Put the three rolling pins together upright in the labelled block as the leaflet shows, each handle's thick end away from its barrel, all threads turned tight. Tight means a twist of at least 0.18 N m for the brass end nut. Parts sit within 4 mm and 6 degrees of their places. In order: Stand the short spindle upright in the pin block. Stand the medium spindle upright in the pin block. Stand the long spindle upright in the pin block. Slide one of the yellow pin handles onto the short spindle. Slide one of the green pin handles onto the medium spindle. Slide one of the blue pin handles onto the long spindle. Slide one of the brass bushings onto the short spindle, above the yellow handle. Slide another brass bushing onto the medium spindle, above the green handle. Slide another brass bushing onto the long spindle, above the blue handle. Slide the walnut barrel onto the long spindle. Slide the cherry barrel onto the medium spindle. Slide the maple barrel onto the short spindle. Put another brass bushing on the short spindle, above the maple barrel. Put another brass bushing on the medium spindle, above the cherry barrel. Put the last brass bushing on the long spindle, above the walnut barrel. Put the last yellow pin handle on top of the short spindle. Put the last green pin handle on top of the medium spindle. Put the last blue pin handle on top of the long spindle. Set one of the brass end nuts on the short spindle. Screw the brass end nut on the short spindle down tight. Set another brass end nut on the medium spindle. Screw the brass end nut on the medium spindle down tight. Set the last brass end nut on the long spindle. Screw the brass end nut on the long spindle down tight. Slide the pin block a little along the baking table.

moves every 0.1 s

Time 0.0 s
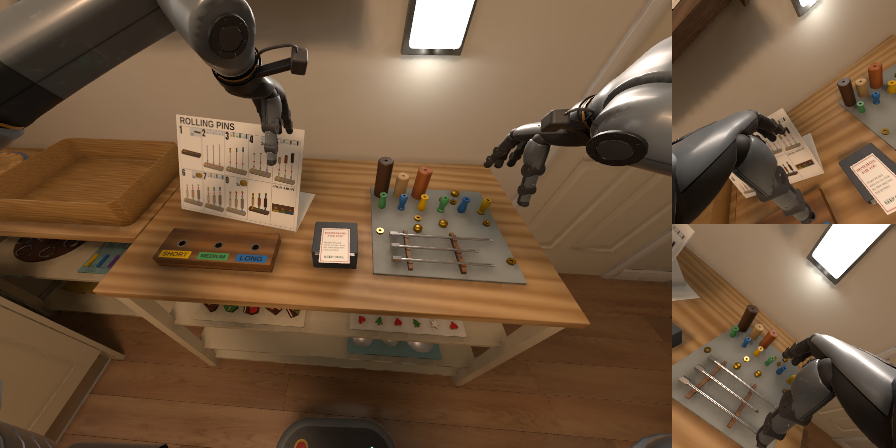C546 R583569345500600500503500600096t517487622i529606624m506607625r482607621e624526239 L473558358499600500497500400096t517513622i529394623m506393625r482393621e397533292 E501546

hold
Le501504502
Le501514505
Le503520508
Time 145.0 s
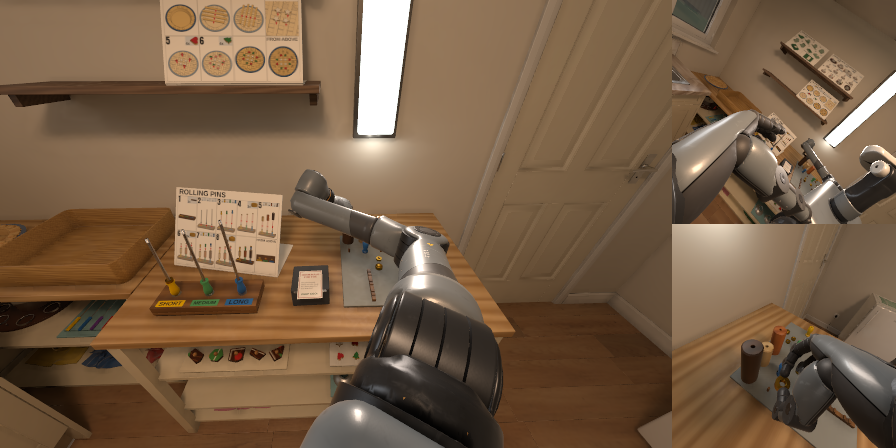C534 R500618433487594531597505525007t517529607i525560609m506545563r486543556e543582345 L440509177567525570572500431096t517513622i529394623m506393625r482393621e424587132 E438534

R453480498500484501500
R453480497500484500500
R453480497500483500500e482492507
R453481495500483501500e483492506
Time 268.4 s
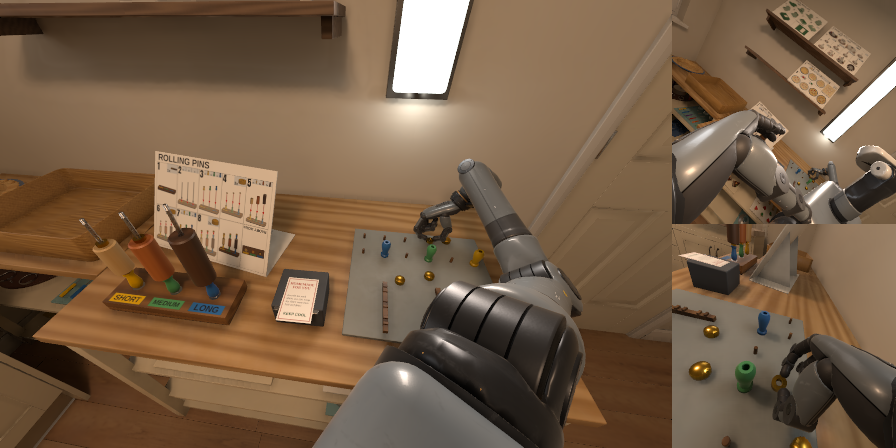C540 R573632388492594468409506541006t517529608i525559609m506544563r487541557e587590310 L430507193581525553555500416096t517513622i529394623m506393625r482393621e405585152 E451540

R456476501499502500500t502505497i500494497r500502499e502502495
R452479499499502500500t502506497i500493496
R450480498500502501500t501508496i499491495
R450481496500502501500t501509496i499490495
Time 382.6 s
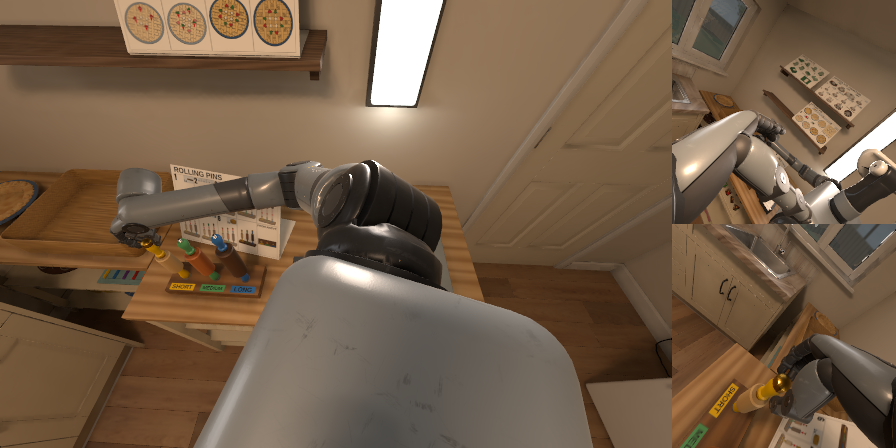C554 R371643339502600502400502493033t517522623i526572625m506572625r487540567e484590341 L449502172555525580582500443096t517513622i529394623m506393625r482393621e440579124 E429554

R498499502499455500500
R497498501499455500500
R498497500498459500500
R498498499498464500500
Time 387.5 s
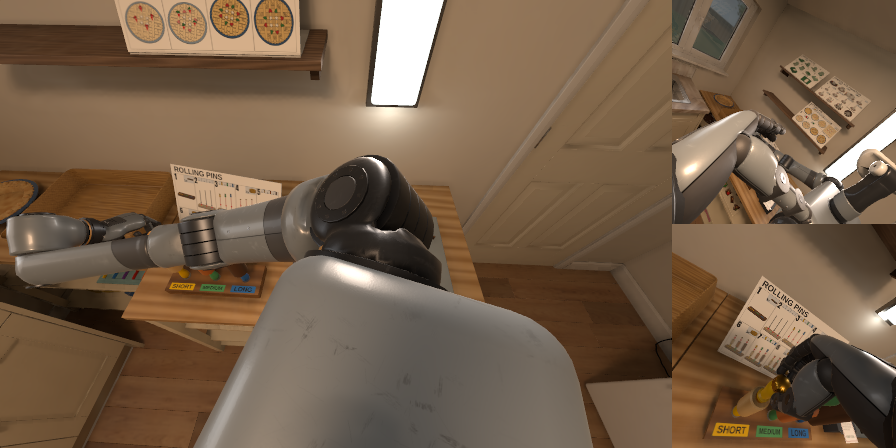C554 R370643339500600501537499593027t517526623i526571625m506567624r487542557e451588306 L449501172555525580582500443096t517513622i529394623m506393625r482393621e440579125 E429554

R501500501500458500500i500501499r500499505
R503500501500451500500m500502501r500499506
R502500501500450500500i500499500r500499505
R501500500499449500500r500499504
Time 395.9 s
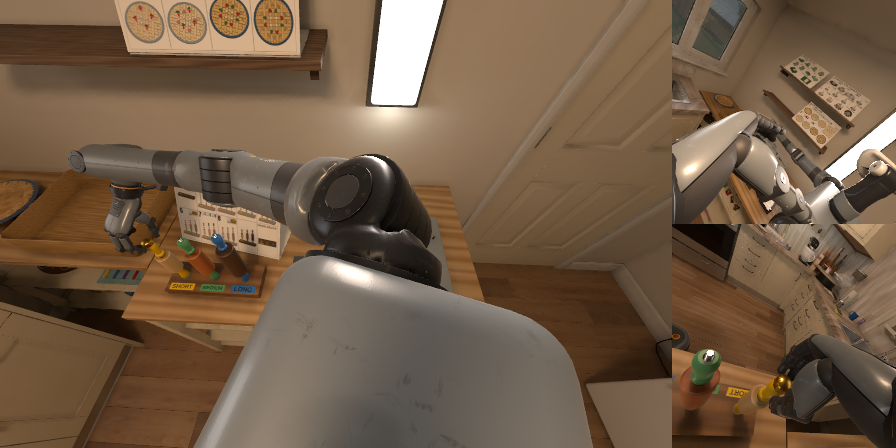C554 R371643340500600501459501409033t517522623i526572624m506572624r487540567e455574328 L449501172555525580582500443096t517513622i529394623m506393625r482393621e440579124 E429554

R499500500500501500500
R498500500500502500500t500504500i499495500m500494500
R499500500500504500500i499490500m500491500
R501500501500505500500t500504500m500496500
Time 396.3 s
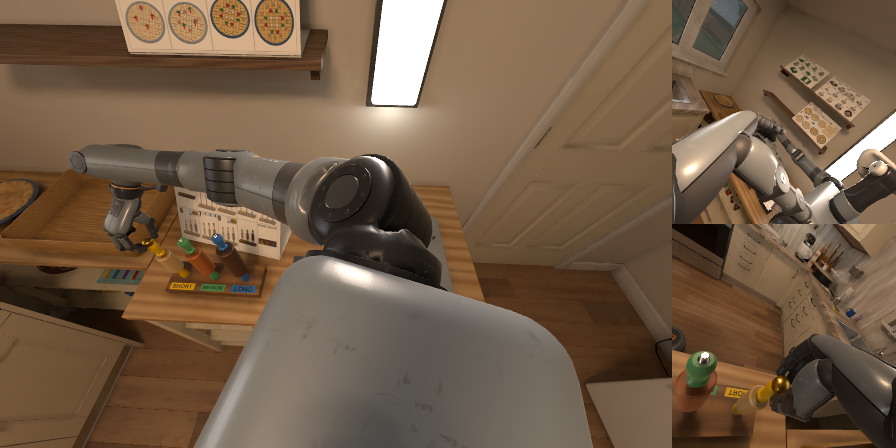C554 R371643340501600501455501410024t517525623i525566625m506565624r487540567e457575329 L449501172555524580582500443096t517513622i529394623m506393625r482393621e441579125 E429554

R502500501500505500500t500503500i500496500m500496500
R501500501500508500500t501506499m500498499
R500500501500520500500t502520494i499492497m500491497r500500498
R500501500500532500500t504531488i499485495m500486494r500500497
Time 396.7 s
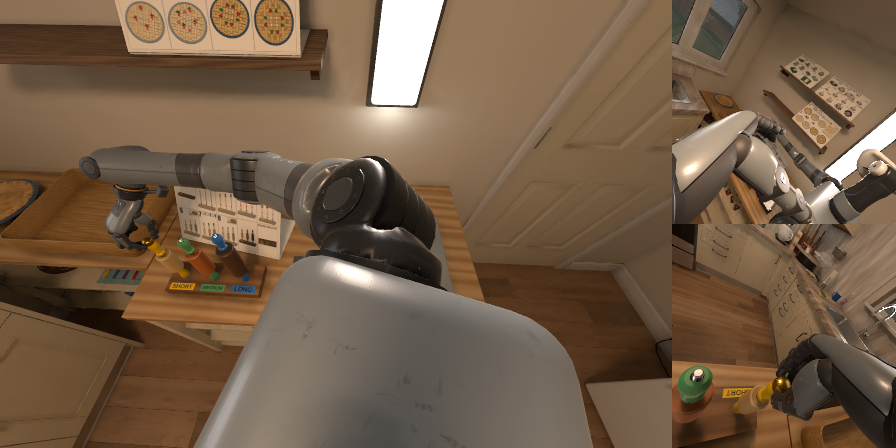C554 R371643340501600501436502423019t516529623i525565624m506563624r487540566e465580335 L449501172555525580582500443096t517513622i529394623m506393625r482393621e441579124 E429554

R502500500500538500500t504532487i499483494m500485493
R502500499500542501500i499482494m500484493r500500497
R501500499500545501500r500500497
R500500498500545501500t505528489i499484494m500485494r500500497
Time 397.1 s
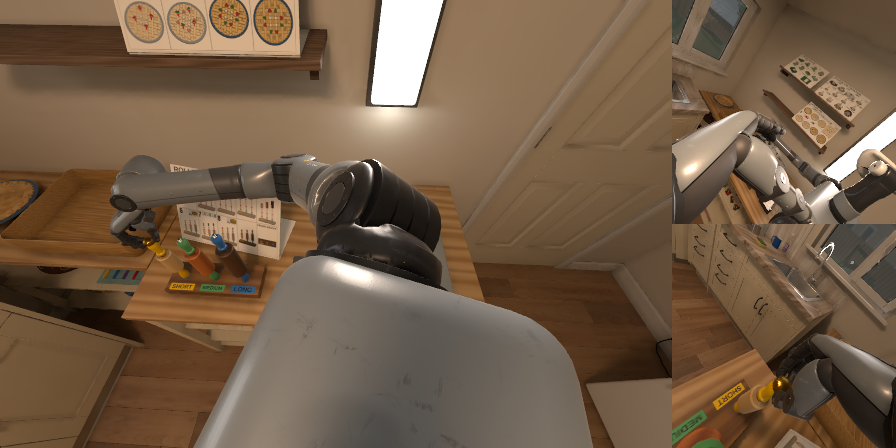C554 R371643340502600501403502477018t516529623i525564624m506563624r487540562e481588341 L449501172555525580582500443096t517513622i529394623m506393625r482393621e440579124 E429554

R499500498500545501500t505526490i499485495m500487495r500500497
R499500498501545501500t505524492i499487496m500488495
R500500499501544500500t504522493i499488497m500489496r500501497
R500500500501545500500t504520494i499489497m500490496
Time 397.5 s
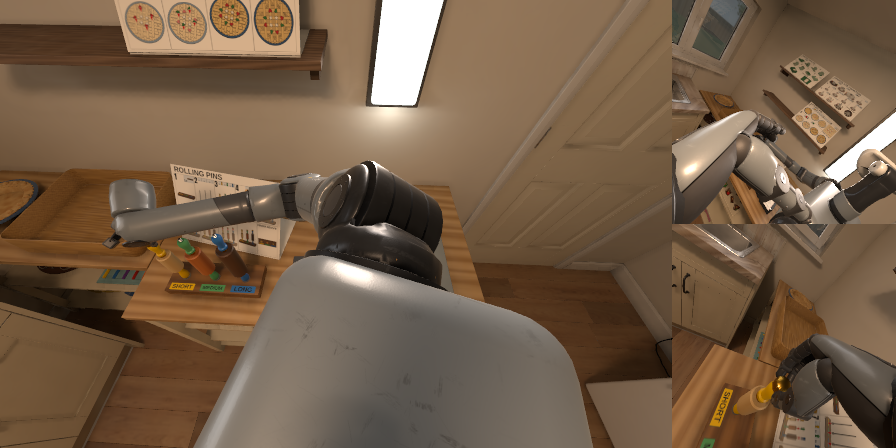C554 R371643339501600500409501542018t516529623i525564625m506563624r487541558e484596337 L449501172555525580582500443096t517513622i529394623m506393625r482393621e440579124 E429554

R500500501501534501500t503518494m500491496r500501498
R499500500501516500500t503517495i499490497m500492497r500501499
Rt503516496i499491497r500501499
Rr500501499
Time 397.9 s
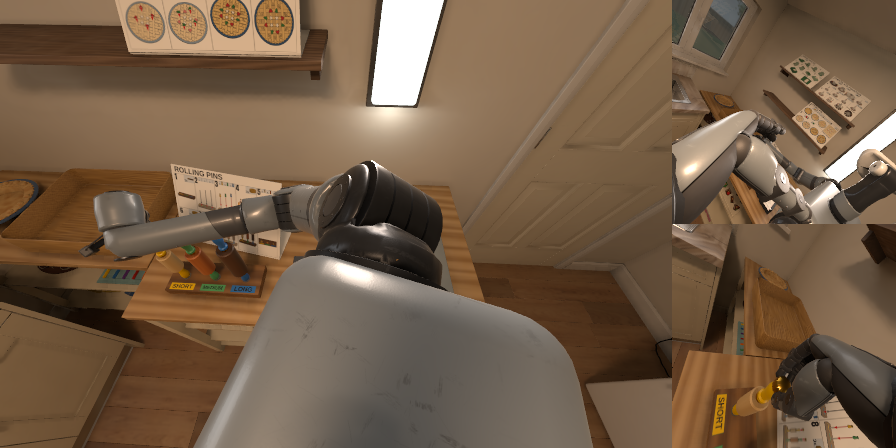C554 R371643340501600501421500562019t516528623i525564625m506563624r486542557e481599332 L449501172555525580582500443096t517513622i529394623m506393625r482393621e440579125 E429554

hold
hold
R501500500500507500500t504521493i499489496m500491496
R500500500500514500500t506532487i499484494m500485493r500500501
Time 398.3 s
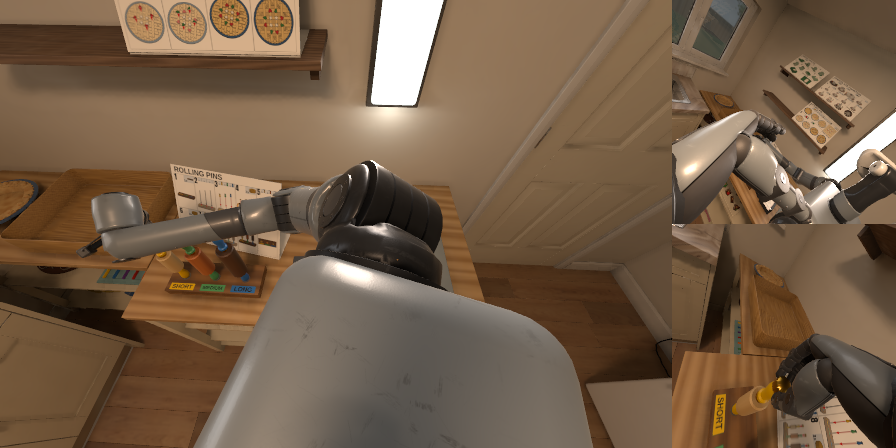C554 R371643339501600501426500567018t516528623i525564624m506563624r486543556e480599331 L449501172555525580582500443096t517513622i529394623m506393625r482393621e440579124 E429554

R500500500500517500500t506534485i499482493m500484492
R500500500501517500500t507535485i498481493m500482492
R500500500501510500500
R500500500500503500500r500500499
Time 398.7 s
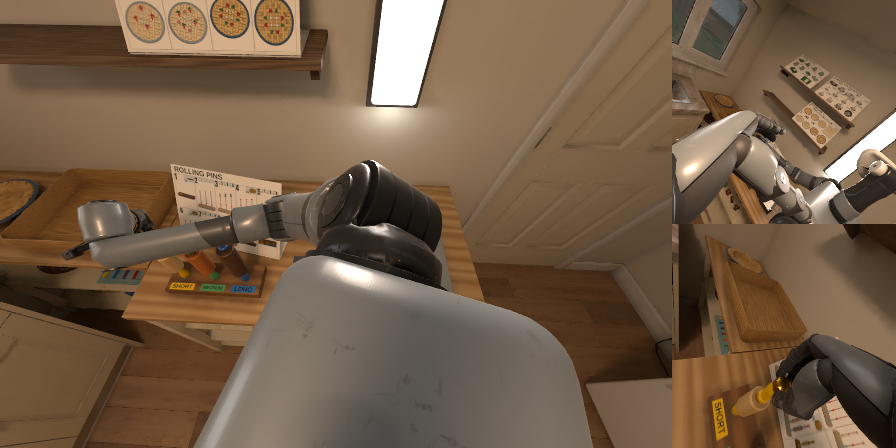C554 R371643339501600501439500579017t516529623i525563624m506563624r486543557e477600327 L449501172555525580582500443096t517513622i529394623m506393625r482393621e441579125 E429554

hold
Rt507533486m500483492
R501500501500502500500t507532487i499482494
R501500500500508500500
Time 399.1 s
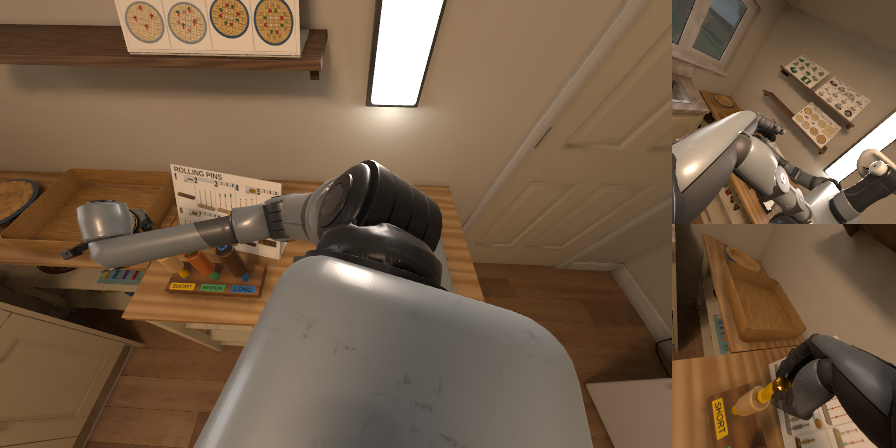C554 R371643339501600501441500581018t517529623i525564625m506562624r486543556e476600327 L449501172555525580582500443096t517513622i529394623m506393625r482393621e440579124 E429554

R500500500500514500500t506531488i499483494m500485493
R500500500500517500500
R500500500501516500500t506530488
R500500500501510500500t506529489
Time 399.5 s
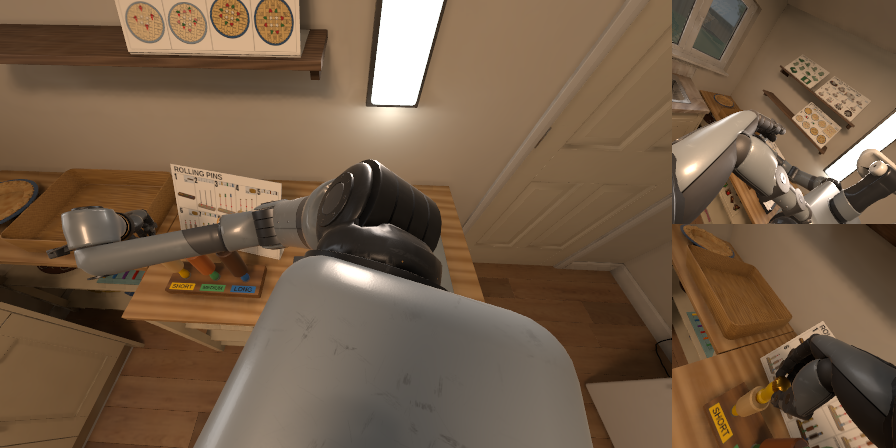C554 R371643339501600501461499592018t516529623i525563625m506562624r486543556e472600322 L449501172555525580582500443096t517513622i529394623m506393625r482393621e440579125 E429554

Ri499484494
hold
hold
hold
R500500500500505500500
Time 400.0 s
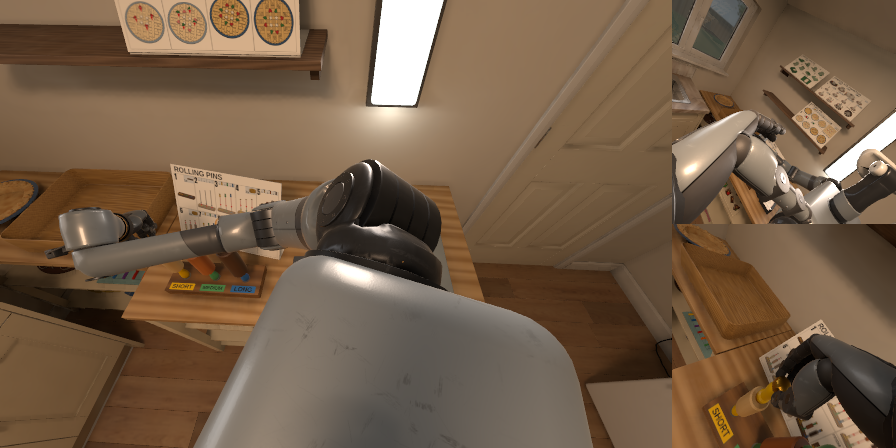C554 R371643339500600501463499593018t516529623i525563625m506562624r486543556e471600322 L449501172555525580582500443096t517513622i529394623m506393625r482393621e440579124 E429554

R500500500500510500500
R500500500500512500500
R500500500500511500500
R501500501500507500500
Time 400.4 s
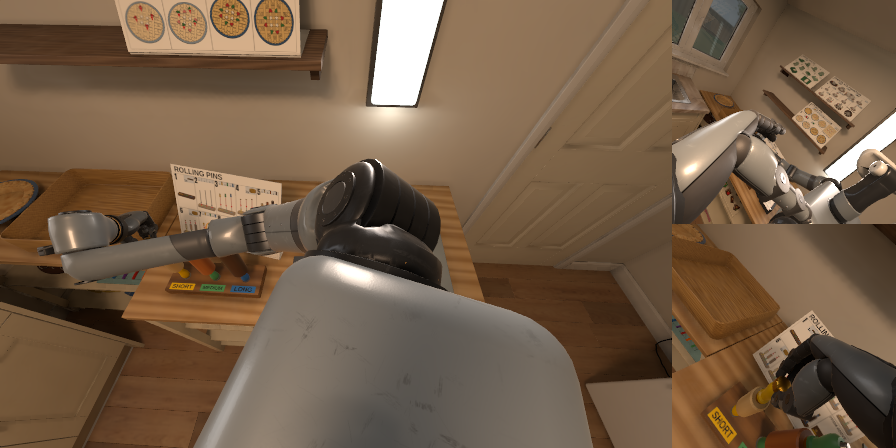C554 R371643339501600501478499597018t516529623i525563624m506562624r486543556e468600319 L449501172555525580582500443096t517513622i529394623m506393625r482393621e440579125 E429554

hold
hold
R500500500500505500500
R500500500500510500500
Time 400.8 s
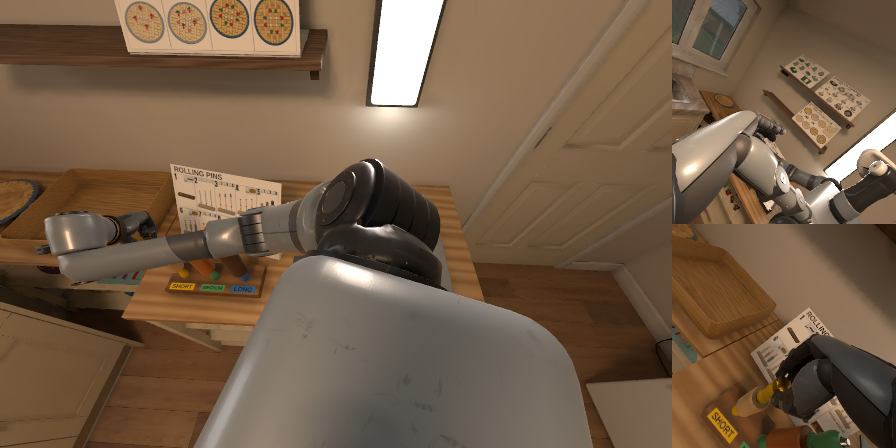C554 R371643339501600501483499599018t516529623i525563624m506562624r486543556e466599317 L449501172555525580582500443096t517513622i529394623m506393625r482393621e440579124 E429554

R500500500500512500500
R500500500500512500500
hold
hold
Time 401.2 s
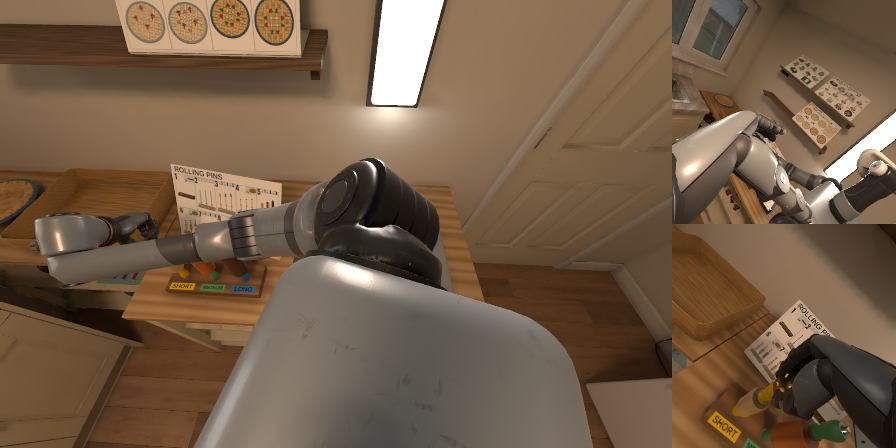C554 R371643339501600501495499600018t515528623i525563624m506563624r486543556e463598315 L449501172555524580582500443096t517513622i529394623m506393625r482393621e441579125 E429554

R501500501500501500500t508530488
hold
R501500500500502500500
R501500500500506500500
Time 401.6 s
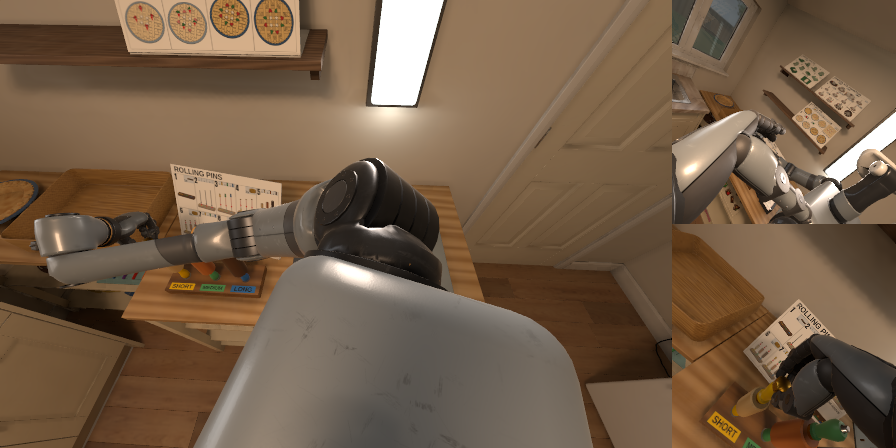C554 R371643339501600500497500600018t516528623i525563624m506562624r486543556e463598314 L449501172555525580582500443096t517513622i529394623m506393625r482393621e440579124 E429554

R500500500500510500500
R500500501501511500500
R500500500501511500500
R501500500500508500500
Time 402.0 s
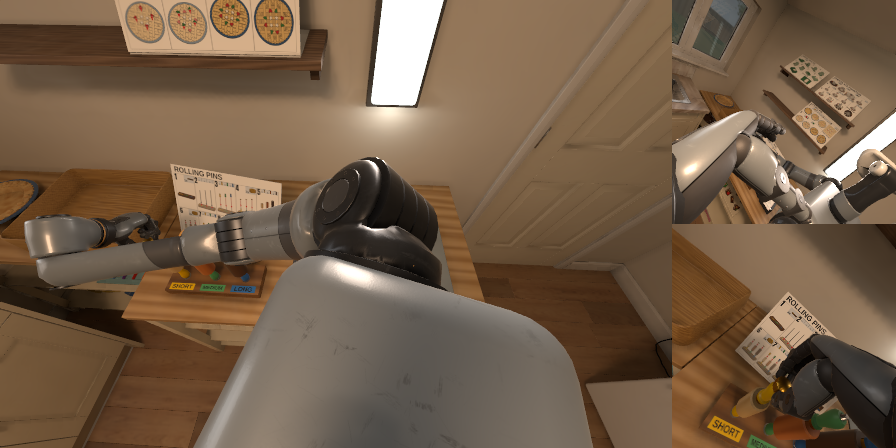C554 R371643339501600501512499599018t516528623i525563624m506563624r486543556e459595311 L449501172555525580582500443096t517513622i529394623m506393625r482393621e440579125 E429554

hold
Rt509531488
hold
R501500501500501500500
R500500501500505500500
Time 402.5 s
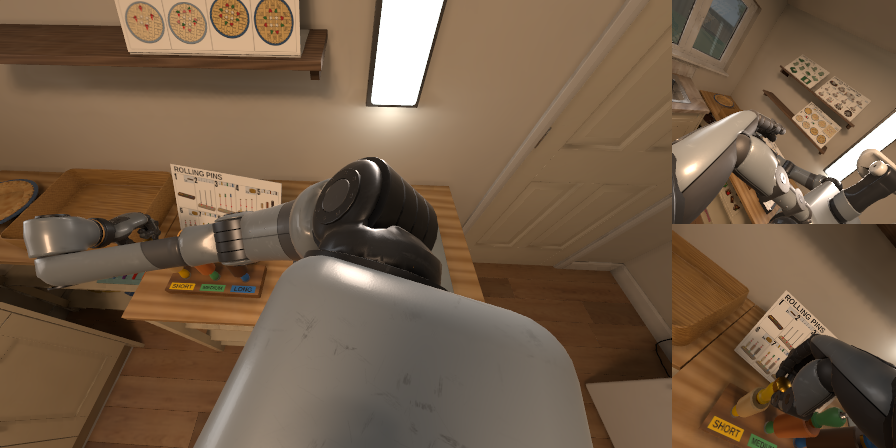C554 R371643339501600501514499599018t516528623i525563624m506563624r486543556e458595310 L449501172555525580582500443096t517513622i529394623m506393625r482393621e440579124 E429554

R500500501500510500500
R500500500500512500500
R501500500500512500500
R501500500500508500500
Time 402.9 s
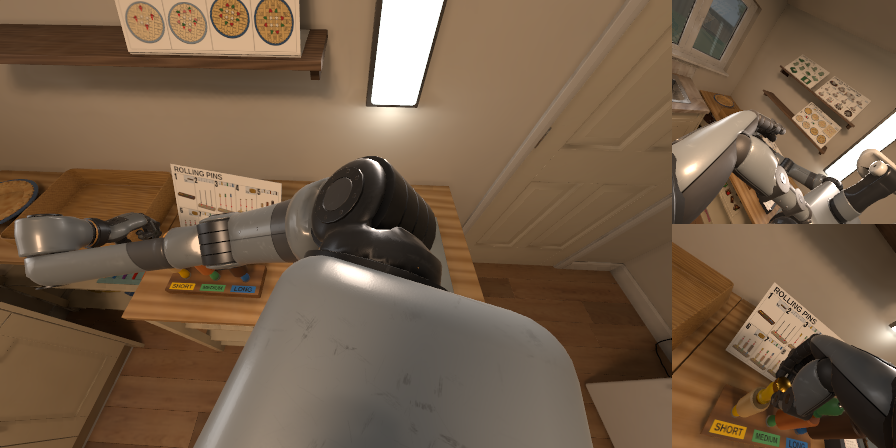C554 R371643339501600501529499596018t516528623i525563624m506563624r486543556e454591307 L449501172555525580582500443096t517513622i529394623m506393625r482393621e441579124 E429554

hold
hold
R501500501500506500500
R500500501500511500500
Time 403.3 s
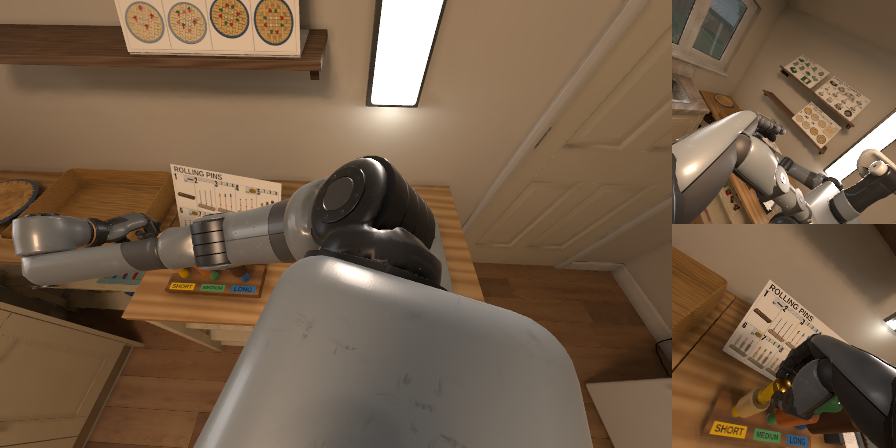C554 R371643339501600501535499594018t517528623i525562624m506563624r486543556e452590306 L449501172555525580582500443096t517513622i529394623m506393625r482393621e440579124 E429554

R500500500500512500500
R500500500500511501500i499488496m500484492
R501500500500507501500
R501499499500503500500t496516493i499493498m500488495
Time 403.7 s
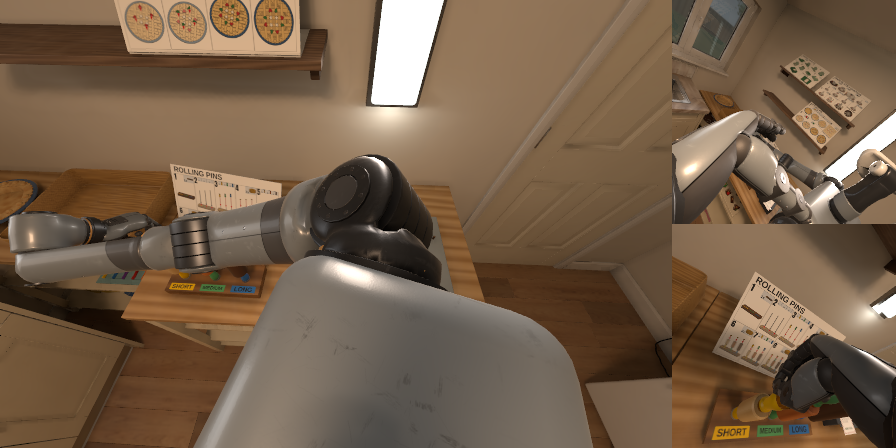C554 R371643340500600501547499588000t524545619i524556622m506553620r486543556e449585302 L449501172555525580582500443096t517513622i529394623m506393625r482393621e441579124 E429554

Rt496512495m500493498
Rt496510496i499491497m500495499
Rt497506498i499492498m500497500
Rt497504499i499493498m500498500
